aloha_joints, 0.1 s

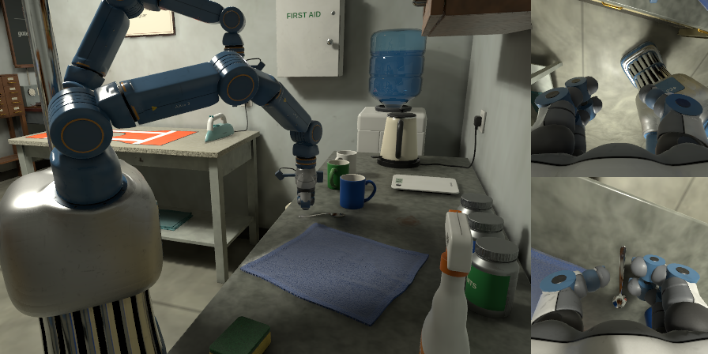R joints -1 71 6 62 -32 53 -34, 604 -101 45, 0 0 -100, 53 85 0, 21, tips 0 -22 106, 15 21 108, -15 21 108. L joints -24 26 -4 92 -18 70 87, 467 79 352, 0 0 -100, -50 -87 0, 47, tips 0 36 116, 15 -34 117, -15 -34 117. Torso joints 218. Camera 33 -1058 470, 40 87 -29, 90 -43 -3
[-0.413, 0.454, -0.069, 1.601, -0.316, 1.228, 1.523, 0.41, 0.000, 0.036, 0.116, 0.015, -0.034, 0.117, -0.015, -0.034, 0.117, -0.019, 1.239, 0.098, 1.085, -0.565, 0.922, -0.595, 0.18, 0.000, -0.022, 0.106, 0.015, 0.021, 0.108, -0.015, 0.021, 0.108, 0.218]

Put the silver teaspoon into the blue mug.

[-0.413, 0.455, -0.069, 1.600, -0.316, 1.228, 1.523, 0.41, 0.000, 0.036, 0.116, 0.015, -0.034, 0.117, -0.015, -0.034, 0.117, -0.018, 1.239, 0.099, 1.084, -0.565, 0.922, -0.597, 0.22, 0.000, -0.025, 0.108, 0.015, 0.023, 0.110, -0.015, 0.023, 0.110, 0.218]
